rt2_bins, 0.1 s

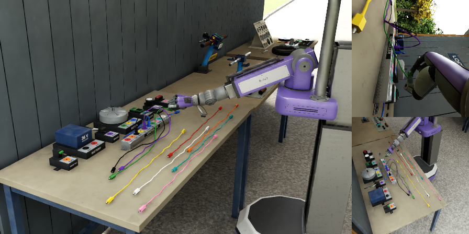R 704 150 91, 86 -9 -50, 34 84 43, 0, tips 18 36 104, 19 59 104, 7 32 70, -8 29 64, -17 31 57. Base. Camera 110 1986 805, 27 -89 -37, -96 -29 1

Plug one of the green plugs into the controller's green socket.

0 131 132 129 137 143 116 255 128 128 128 128 128 128 128 128 128 128 128 128 128 128 128 128 128 128
